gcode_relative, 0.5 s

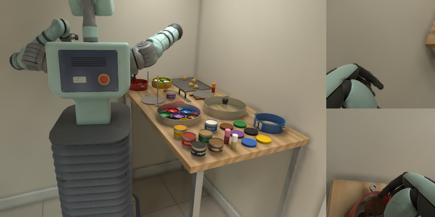R 527 -182 69, 8 16 -98, 89 -46 0, 22, tips 13 15 104, 13 63 105, 6 36 57. L 432 152 217, 0 -1 -100, -99 17 0, 28, tips 13 -12 104, 13 -67 106, 6 -37 62. Base. Camera -1052 -157 503, 91 -13 -38, -13 -99 3

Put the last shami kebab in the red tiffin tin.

T1 G91 G1 X-0.5 Y0.6 Z-23.2 A0.0 B0.0 C0.0 S6.9
T2 G91 G1 X0.0 Y0.0 Z0.0 A0.0 B0.0 C0.0 S28.0
